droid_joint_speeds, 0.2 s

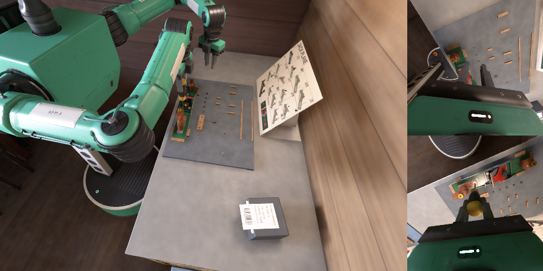R joints 98 3 -80 98 -81 99 -82, 446 119 222, 0 0 -100, 2 100 0, 28. L joints 112 66 -102 116 101 -93 -61, 497 342 194, 0 0 -100, 94 -35 0, 27. Torso joints 614. Base. Camera 694 -435 716, -15 57 -81, 95 31 4

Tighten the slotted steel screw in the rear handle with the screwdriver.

[0.02, -0.01, -0.01, -0.02, 0.01, 0.00, 0.19, 1.00, 0.00, 0.00, 0.00, 0.00, 0.00, 0.00, 0.00, 0.76, -0.001, 0.000, 0.000, 0.00]
